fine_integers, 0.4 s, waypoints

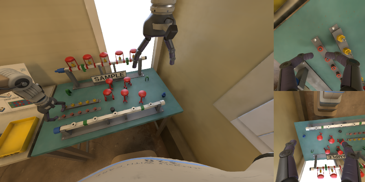R 392 -118 398, 0 0 -100, 0 100 0, 126, tips 0 -74 146, 0 74 147. L 439 434 46, 0 0 -100, 93 -37 0, 29, tips 0 23 130, 0 -23 130. Base. Camera 97 -9 589, 65 -10 -75, -15 -99 0
39220,-11839,39780,-1,-31399,36,12610,0,-7438,14612,0,7363,14674,43851,43414,4573,26022,17598,-10,2892,0,2289,12978,0,-2264,13037,0,0,0

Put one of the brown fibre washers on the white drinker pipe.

39234,-11840,39784,-4,-31410,18,12610,0,-7436,14613,0,7360,14675,43958,43418,1512,26023,17599,-11,2871,0,2265,13018,0,-2206,13042,-1,2,-2
